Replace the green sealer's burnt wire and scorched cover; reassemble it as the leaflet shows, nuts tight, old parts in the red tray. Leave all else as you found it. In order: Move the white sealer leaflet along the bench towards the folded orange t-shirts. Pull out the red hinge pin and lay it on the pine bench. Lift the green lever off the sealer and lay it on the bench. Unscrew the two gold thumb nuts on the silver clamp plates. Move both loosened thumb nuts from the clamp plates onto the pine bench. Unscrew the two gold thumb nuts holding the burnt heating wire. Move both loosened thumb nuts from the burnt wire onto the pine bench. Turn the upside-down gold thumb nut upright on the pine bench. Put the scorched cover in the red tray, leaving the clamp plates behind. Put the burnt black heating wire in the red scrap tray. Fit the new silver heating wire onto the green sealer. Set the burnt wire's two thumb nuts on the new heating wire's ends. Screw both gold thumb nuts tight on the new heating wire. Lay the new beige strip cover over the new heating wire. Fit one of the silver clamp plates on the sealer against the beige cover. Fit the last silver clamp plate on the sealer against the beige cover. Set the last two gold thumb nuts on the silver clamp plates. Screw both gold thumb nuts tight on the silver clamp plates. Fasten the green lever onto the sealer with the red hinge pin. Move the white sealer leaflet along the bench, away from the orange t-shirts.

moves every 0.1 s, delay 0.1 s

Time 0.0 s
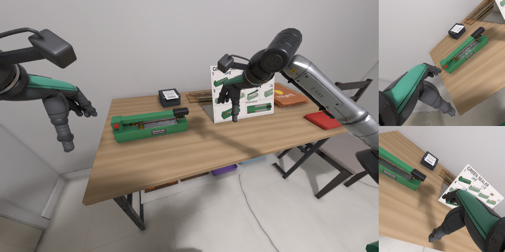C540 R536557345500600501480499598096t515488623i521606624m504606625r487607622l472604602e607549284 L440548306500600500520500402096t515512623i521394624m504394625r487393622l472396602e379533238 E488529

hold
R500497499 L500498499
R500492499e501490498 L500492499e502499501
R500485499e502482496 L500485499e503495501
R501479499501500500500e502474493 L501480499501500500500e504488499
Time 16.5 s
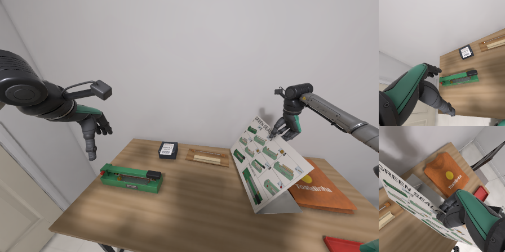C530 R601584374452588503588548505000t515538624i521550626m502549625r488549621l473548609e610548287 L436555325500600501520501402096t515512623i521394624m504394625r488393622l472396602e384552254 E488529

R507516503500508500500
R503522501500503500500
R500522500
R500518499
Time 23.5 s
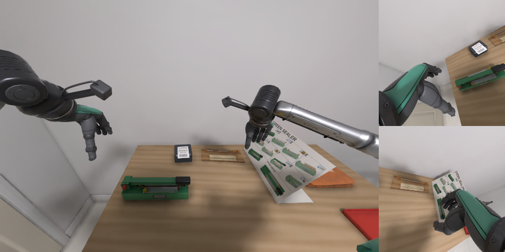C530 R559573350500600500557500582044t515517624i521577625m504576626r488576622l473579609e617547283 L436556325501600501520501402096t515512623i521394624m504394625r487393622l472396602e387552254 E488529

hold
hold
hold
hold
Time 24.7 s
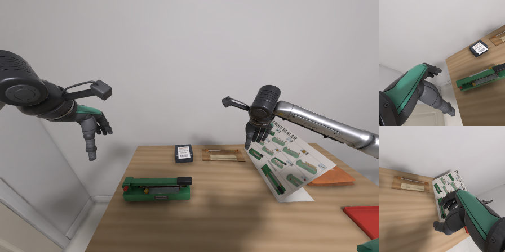C530 R559574350500600500557500582044t515517624i521577625m504576626r488576622l473579609e614547282 L436555325500600501520501402096t515512623i521394624m504394625r488393622l472396602e384552255 E488529

R500509500e500511501 L500509500e502515503
R500517500e500519502 L501517500e503525505
R500523501e500524502 L501523501e503531506
R500527501e501525501 L500527501e502532504
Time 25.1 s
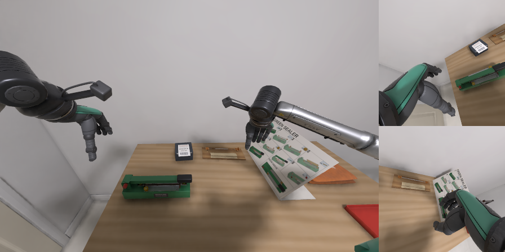C530 R559574349500600500557500582044t515517624i521577625m504576626r488576622l473579609e614546282 L436556324500600501520501402096t515512623i521394624m504394625r488393622l472396602e385553255 E488529

R500526500e501524501 L499527501e501530504
R500525499499500500500e501524502 L499525500e501529505
R500522500e500525503 L500522500e502528507
R500521500e500524503 L500521500499500500500e502527507
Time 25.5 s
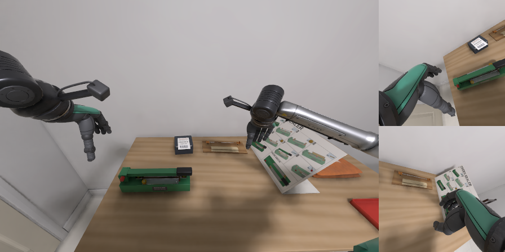C532 R560575346500600500557501582044t515517624i521577625m504576626r488576622l473579609e615546279 L436557322500600501520501402096t515512623i521394624m504394625r487393622l472396602e386556253 E488529

R500521500e501522502 L500520500e501525506
R500520500e501521502 L500520500e501525506
R500519500e501521503 L500520500e501525506
R500520500e501522503 L500520500e500526506
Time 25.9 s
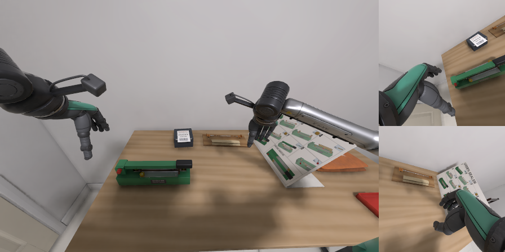C533 R560574343500600499557501582044t515517624i521577625m504576626r488576622l473579609e616546277 L437556318500600500521500402096t515512623i521394624m504394625r487393622l472396602e387557253 E488529

R500520500e501522503 L500520500e500526507
R500520500e501523503 L501520499e501527508
R500518500e501522503 L501518499e502527509
R500513499e501521503 L500513499501500500500e502523511
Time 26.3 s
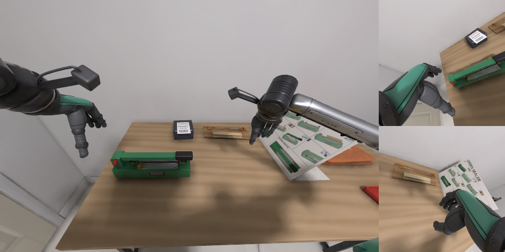C536 R561572339500600500557501582044t515517624i521577625m504576626r488576622l473579609e617545274 L438554314500600500520500402096t515512623i521394624m504394625r488393622l472396602e388557252 E488529

R500506499501500500500e500514503 L500505499e501513508
R500500499
hold
hold
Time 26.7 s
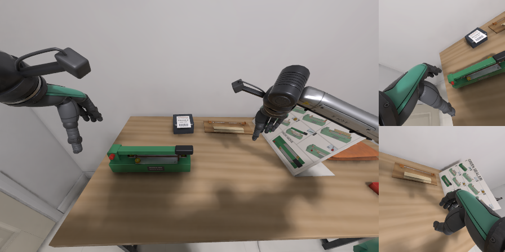C537 R562569336500600501557500582044t515517624i521577625m504576626r488576622l473579609e618545273 L439550312500600501520501402096t515512623i521394624m504394625r487393622l472396602e389558253 E488529

hold
hold
R499501501
R496502500500499502500
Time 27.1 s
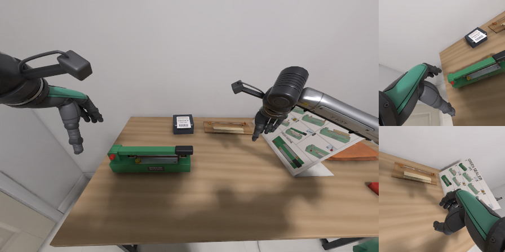C537 R562569337500600500557500582044t515517624i521577625m504576626r488576622l473579609e618545273 L439551312500600501520501402096t515512623i521394624m504394625r487393622l472396602e389558253 E488529

R491504500500498504500 L500500499
R485506499499497507500
R478508499498496510500
R471509498498495513500
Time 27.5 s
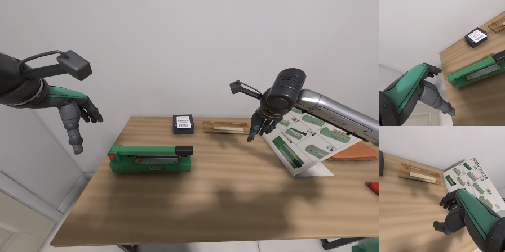C537 R557571337492600499554505584044t515517624i521577625m504576626r488576622l473579609e618546273 L439551312500600501520501402096t515512623i521394624m504394625r488393622l472396602e389558253 E488529

R464510497498494516500e499502502
R458509494497494520500e499501502
R453508490495494523500e498503502
R448505486493494526500e497505503
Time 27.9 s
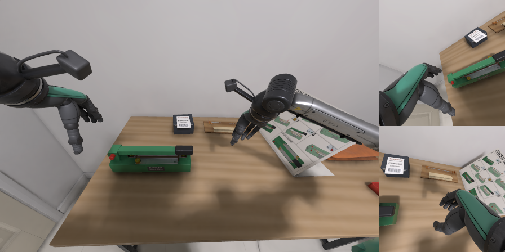C537 R540574334469595494544520588044t515517624i521577625m504576626r488576622l473579609e617547275 L439551312500600501520501402096t515512623i521394624m504394625r487393622l472396602e389558253 E488529

R444501483491495529500e497505503
R440496479489496533500e497506503
R439488476486498535500e497507503
R440481474483499537500e496508503
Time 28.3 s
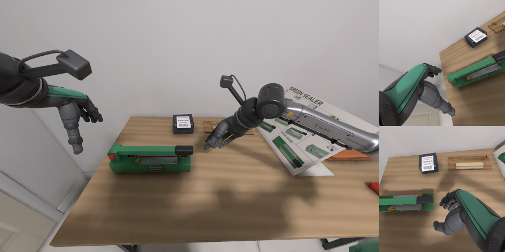C537 R515573326434572479523547585044t515517624i521577625m504576626r488576622l473579609e615549276 L439551312500600501520501402096t515512623i521394624m504394625r487393622l472396602e389558253 E488529

R442472474480501539500e496508503
R447464475476503541500e496508503
R454457479472505541500e496509503
R463451486469507542500e495510502
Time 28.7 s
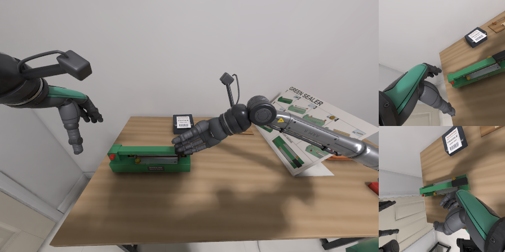C537 R489556314406509467485577562044t515517624i521577625m504576626r488576622l473579609e612554279 L439551312500600501520501402096t515512623i521394624m504394625r488393622l472396602e389558253 E488529

R472448494466509542500e494511502
R481449504462510541500e494511503
R491453515459511540500e493511503
R500460526457512538500e493512503
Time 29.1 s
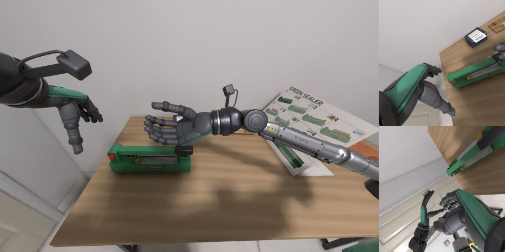C537 R480535314414450487449581529044t515517624i521577625m504576626r488576622l473579609e610557280 L439551312500600501520501402096t515512623i521394624m504394625r488393622l472396602e389558253 E488529

R509471534454514537500
R515483542452515536500
R520496546450515535500
R524510548448515534500
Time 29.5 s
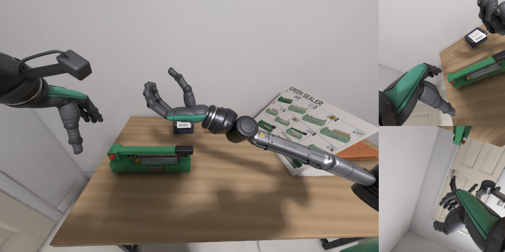C537 R486523332452424545414552496044t515517624i521577625m504576626r488576622l473579609e608561281 L439551312500600501520501402096t515512623i521394624m504394625r487393622l472396602e389558253 E488529

R525521546446515533500e490509505
R524531542445515534500e489505508
R522537534445515535500e488504510
R518542525445516536500e486503512
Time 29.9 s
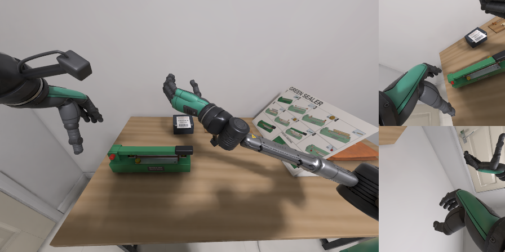C537 R498535352495469595400500495044t515517624i521577625m504576626r488576622l473579609e603565283 L439551312500600501520501402096t515512623i521394624m504394625r487393622l472396602e389558253 E488529

R513541514446516536500e485500513
R507538503449516534500e485497514
R503533493453517532500e485495514
R500528486457517528500e486494514
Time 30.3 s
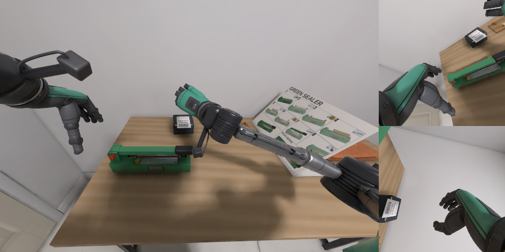C537 R503554357513545588414461533044t515517624i521577625m504576626r488576622l473579609e598566288 L439551312500600501520501402096t515512623i521394624m504394625r488393622l472396602e389558253 E488529

R498522481461517524500e486493513
R497518478465517520500e486494513
R497513476469517516500e487493512
R498510475472516512500e489493510
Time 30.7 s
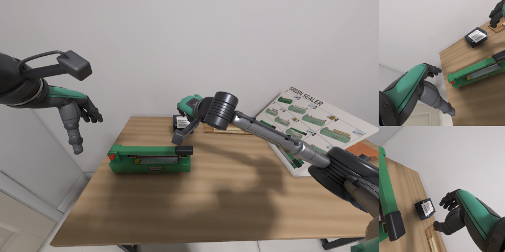C537 R502565347507587548441465572044t515517624i521577625m504576626r488576622l473579609e592563293 L439551312500600501520501402096t515512623i521394624m504394625r487393622l472396602e389558253 E488529

R499506476476515509500e490492509
R500505477479513506500e491493508
R500503480482511504500e492495507
R501501483486509503500e493495505
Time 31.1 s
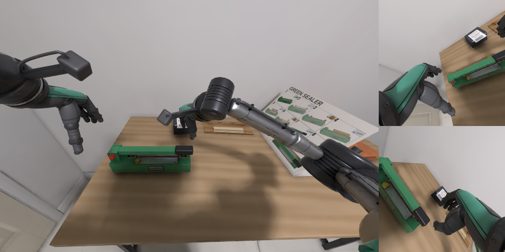C537 R501569336502599516460486591044t515517624i521577625m504576626r488576622l473579609e588560297 L439551312500600501520501402096t515512623i521394624m504394625r487393622l472396602e389558253 E488529

R501500486489508502500e495496504
R501500489492506501500e496497503
R501500494495504500500
R501500497
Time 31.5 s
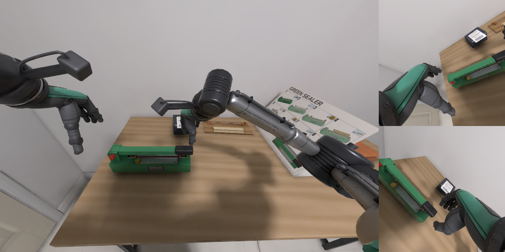C537 R502569330500600501471499596044t515517624i521577625m504576626r488576622l473579609e586559299 L439551312500600501520501402096t515512623i521394624m504394625r488393622l472396602e389558253 E488529

R500500499499500500500
hold
hold
Lm500501500
Li498500500m500515500r500508501l500502501
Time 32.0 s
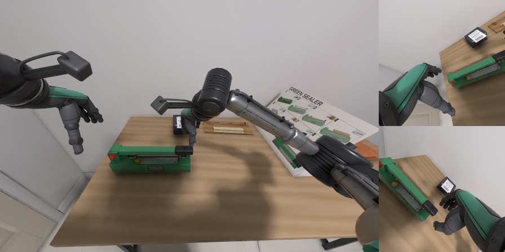C537 R502569330500600500471500596044t515517624i521577625m504576626r488576622l473579609e586559299 L439551312500600501520501402096t515512623i521394624m504394625r488393622l472396602e389558253 E488529

Li496500500m500547485r500538496l502520507
Li495500500m501555465r502563471l505552498
Lm502543453r502554450l507562471
Li498500500m502518464r502528451l505542452
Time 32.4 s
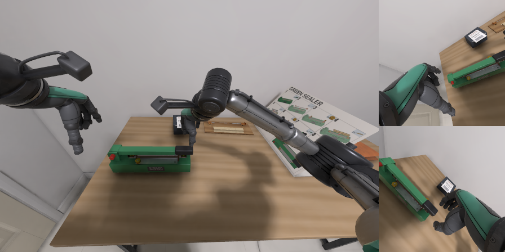C537 R502569330500600500471500596044t515517624i521577625m504576626r488576622l473579609e586559299 L439551312500600501520501402077t515512623i517395624m505446602r488446607l475433607e389558253 E488529

Lr501505472
Lm501501494l501500484
Lr500499497l501500498
R495502501500501500500 L499503502500505500500t500495501i500505501r500500499l500500497e494498493
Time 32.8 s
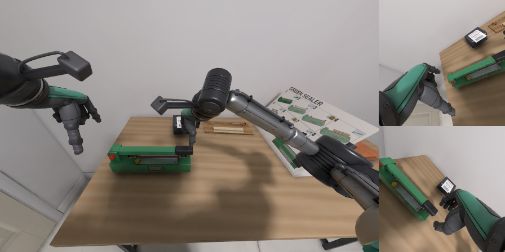C537 R502569330500600500471500596044t515517624i521577625m504576626r488576622l473579609e586559299 L439551312500600501520501402072t515512623i516395624m506456575r490460567l479461562e389558253 E488529

R485506505500503500500 L497510506500515500500t500489501i500511501r500500499e485494479
R474511508500506500500 L494516509500523500500t500488501i500511501e480492470
R466514511500507500500 L492518510500526500500t500487500i500512500e484496471
R462516511500508500500 L492519510500527500500t500488500i500513500
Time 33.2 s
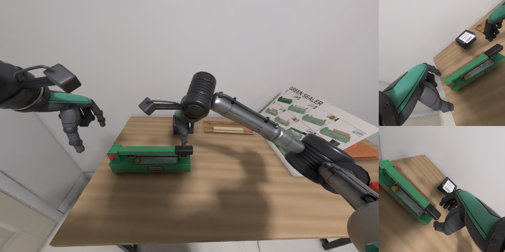C537 R494572332500600500477500597044t515517624i521577625m504576626r488576622l473579609e580559301 L437555315500600501497501400055t515501624i516406625m507456574r490460566l478461559e384556246 E488529

R462516512501508500500 L493518511501528499500t500487500i500513500
R463517512501508500500 L494518511501528499500t500486500i500513500
R462517512501508500500 L494518511500528500500t500488500i500512500
R465516511501508500500 L493518511500527500500t500490500i500512500
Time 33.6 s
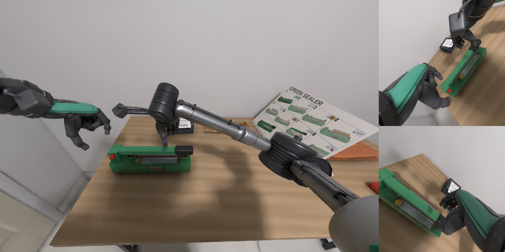C537 R479579337500600500488501599044t515517624i521577625m504576626r488576622l473579609e564561305 L434563319500600501459501409031t515485624i516422625m507456574r490460566l478461559e381558239 E488529

R470515510501508500500 L493519511500527500500t500492500i500504500
R479514507e479499500 L493519511500528500500t500498500i500504500
R488514504500502501500 L494519511500528500500t500497500i499502500
R495513502500501501500 L494518511501528500500t500499500i500502500
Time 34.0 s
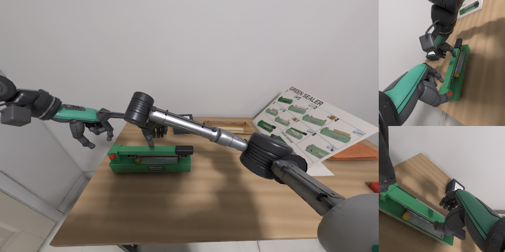C537 R468586341501600500497500600044t515517624i521577625m504576626r488576622l473579609e551561305 L432571324500600500426500432019t515477624i516430625m507456574r490460566l478461559e384561241 E488529

R499513501 L494518511501527500500t500494499i500506499m500500498r500500498l501500499
R500510500 L494518510500527500500t500499500i500501500m499500500r500500499l501500500
R500506500 L494518510500528501500t500495499i500505499m500500499l501500499
L494518510500527501500t500501500i500497500m500500501r500500501l500500501
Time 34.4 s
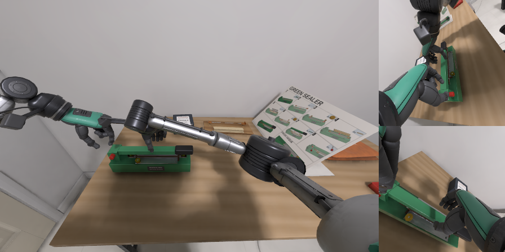C537 R467591341500600500497500600044t515517624i521577625m504576626r488576622l473579609e550563304 L429580329501600500404501471014t515474624i515434625m506456574r490460565l479461559e390564250 E488529

L495516509500524501500
L497515506500518500500
L498514504500509500500
L498514502
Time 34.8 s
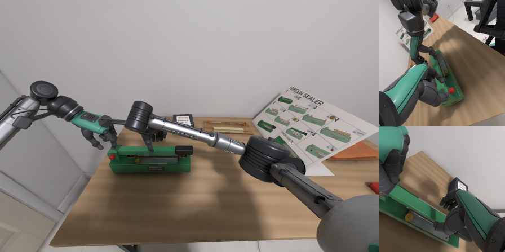C537 R467591341500600500497500600044t515517624i521577625m504576626r488576622l473579609e550563304 L427586332501600500400501496015t515474624i516432625m506456574r490460566l479461560e394564256 E488529

L499514500
L500511500
L500505500
L500502500
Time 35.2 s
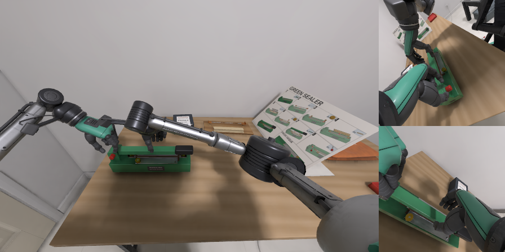C537 R467591341500600500497500600044t515517624i521577625m504576626r488576622l473579609e550563304 L427591332501600500400501497016t515474624i516431625m506456574r490460566l479461560e395566256 E488529

hold
hold
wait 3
R502505498 L502504499
R503510497 L503508497500501501500
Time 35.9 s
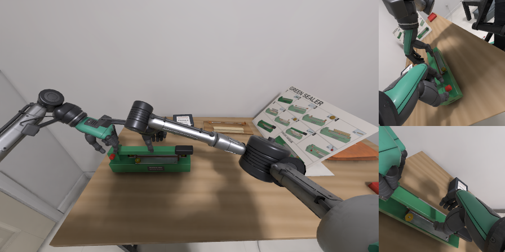C537 R467591341500600500497500600044t515517624i521577625m504576626r488576622l473579609e550563304 L427591332501600500400501497016t515474624i516431625m506456574r490460566l479461560e395566256 E488529

R502512498 L502511498
R500511499 L500511499
R500510500 L500511500
R500509500 L500510500
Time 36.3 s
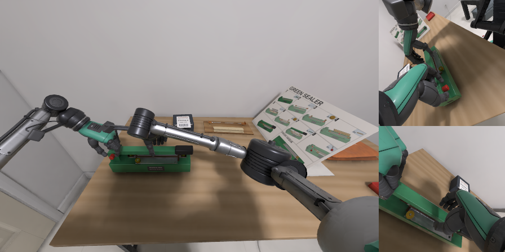C537 R467596341500600500497500600044t515517624i521577625m504576626r488576622l473579609e551566303 L427596331500600500400500498016t515474624i516431625m506456574r490460566l479461560e395567255 E488529

R500506500 L500506500
hold
hold
R500500500
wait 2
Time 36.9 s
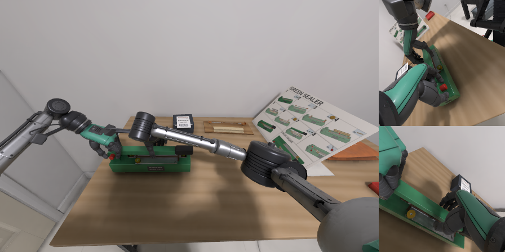C537 R467598341500600500497500600044t515517624i521577625m504576626r488576622l473579609e551567303 L427598332500600500400500498016t515474624i516431625m506456574r490460566l479461560e395568254 E488529

hold
Lt500496500i500503500
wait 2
Lt500497500i500503500
Lt500497500
Li500503500
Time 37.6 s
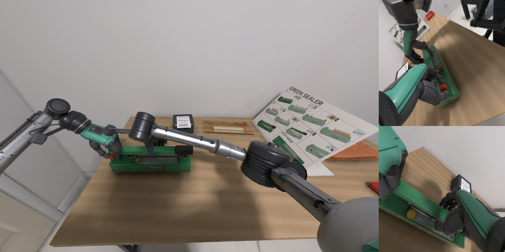C537 R467598341500600500497500600044t515517624i521577625m504576626r488576622l473579609e551567303 L427598332500600500400500498009t515470624i516435625m506456574r490460566l479461560e395568254 E488529

Lt500497500i500503500
Lt500497500
Li500503500
Lt500499500i500502500
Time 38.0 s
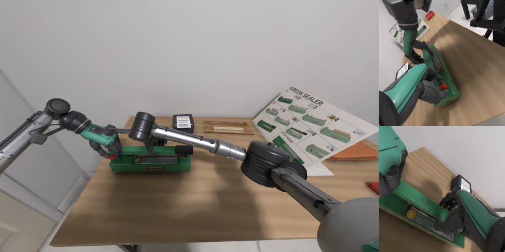C537 R467598341500600500497500600044t515517624i521577625m504576626r488576622l473579609e551567303 L427598332500600500400500498006t515467624i516437625m506456574r490460566l479461560e395568254 E488529

Lt500495498i500506498m500500498r500500498l500499498
Lt500490497i501510497m500500497r500500497l501500497
L500500497m500500497l501499497
L501500491t501490497i502509497m500500497r500500497l501499497
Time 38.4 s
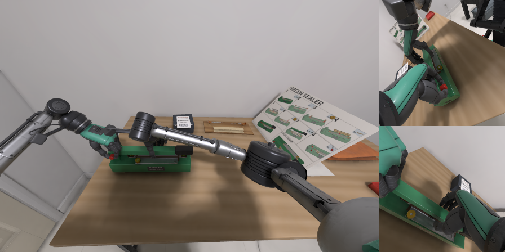C537 R467598341500600500497500600044t515517624i521577625m504576626r488576622l473579609e551567303 L427598331500600500400500498004t515467624i515439625m507456572r490460564l479461558e395568254 E488529

L501500486t501490497m500500497r500500497
L501500484i501510497m500500497l500500498
L500500485t501489497i501509497m500500497r500500497l500500498
L500500485
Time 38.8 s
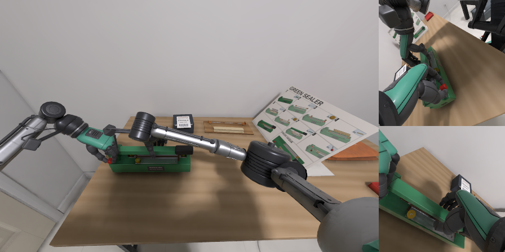C537 R467598341500600500497500600044t515517624i521577625m504576626r488576622l473579609e551567303 L428598326499600500400500497004t515467624i516439625m507456569r490460561l479460555e393569250 E488529

L501500485m500500497r500499497l500499498
L501499485
L501499486t501490497m500500497r500499498l500499498e492497487
L500499487
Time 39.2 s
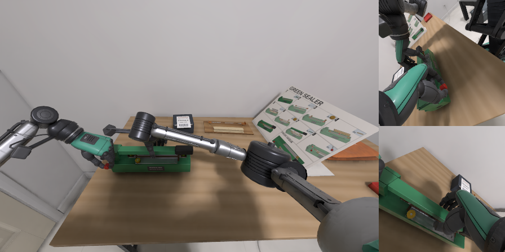C537 R467598341500600500497500600044t515517624i521577625m504576626r488576622l473579609e551567303 L428598320499600501400499497004t515466624i516439625m507456565r490459558l478459553e390570244 E488529

L500500490500500499500
L500500495m500499498r500499499
L500500498
hold
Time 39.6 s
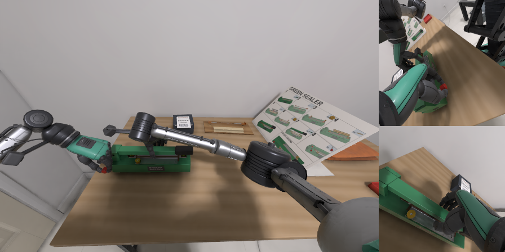C537 R467598341500600500497500600044t515517624i521577625m504576626r488576622l473579609e551567303 L428598317500600501400500497004t515466624i516439625m507455563r490458557l478459551e387569241 E488529

Lr499499499
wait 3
Rt500505500i500496500m500494499r500495500l500494500 L496507493498501500500
L493515487496501500500
Rt500505500i500496500m500495500r500495500l500494500 L491523484494501500500
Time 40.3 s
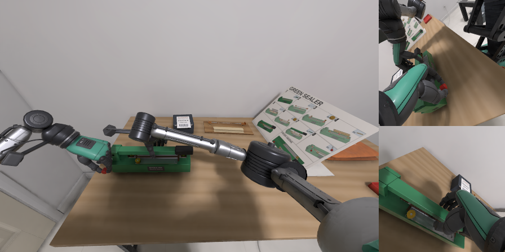C537 R467598341500600500497500600043t515518624i521576625m504575625r488576622l473578609e551567303 L427599316500600500400500498004t515466624i516439625m507455562r490458556l478459551e387570240 E488529

Rt500504500i500496500m500496500r500495500l500495500 L492528484494501500500
Rt500503500i500496500m500496500r500495500l500495500 L493529486495501500500
Rt500503500i500496500m500495500r500495500l500495500 L494526489496501500500
Rt500504500i500496500m500495500r500495500l500496500 L496519493
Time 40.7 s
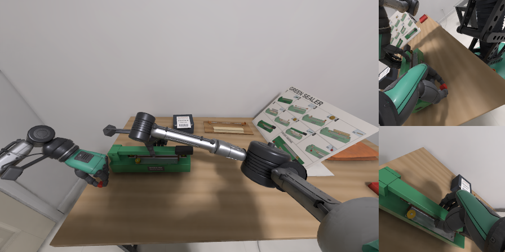C537 R467598341500600500497500600031t515524624i521570625m504569625r488568622l473570609e551567303 L424610309500600492400500499004t515466624i516439625m507455562r490458556l478459551e386571235 E488529

Ri500496500m501500500r500499500l500496500 L498514496499500500500
Rt500499500i500496500l500496500 L500510498
Ri500498500m500501500r500501500l500496500 L500508500
Rt500506499m500497500r500498499l500498500 L500505500
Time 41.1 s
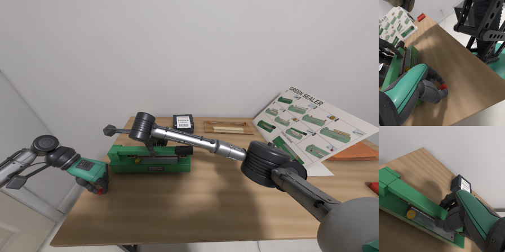C537 R467598341500600500497500600027t515524625i521567625m504568625r488567622l473565609e551567303 L423617307500599489400500499004t515466624i516439625m507455562r490458556l478459551e387573234 E488529

R501499499t501512498i500497499m500496499l500501500
R502495499t501515497i500494498m500495499l500499500
R503491500l500499500 L500500500
R502485500i500493498m500494498l499500500
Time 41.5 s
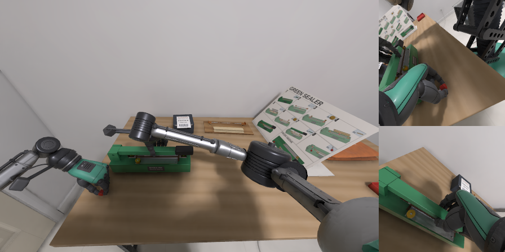C537 R468598341500600500497500600025t516526624i521566625m504566626r488566621l473565609e552567303 L423619307500599490400500500004t515466624i516439625m507455562r490458556l478459551e387573234 E488529

R501481501
R499480505m500495498
R497483513l501499500
R492493528e488487504
